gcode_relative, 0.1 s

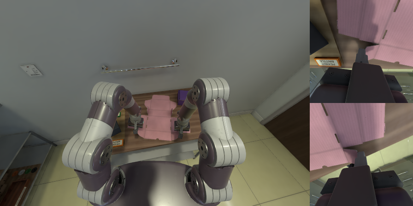R 362 -182 52, 0 -9 -100, -9 -99 9, 0. L 390 133 55, 0 8 -100, -9 -99 -8, 0. Base. Head 0 48. Camera 17 0 755, 67 0 -74, 0 -100 0

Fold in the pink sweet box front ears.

T1 G91 G1 X0.5 Y-7.3 Z-8.9 A0.8 B0.1 C-0.1 S0.0
T2 G91 G1 X1.8 Y6.9 Z-10.2 A-0.4 B-0.1 C0.1 S0.0
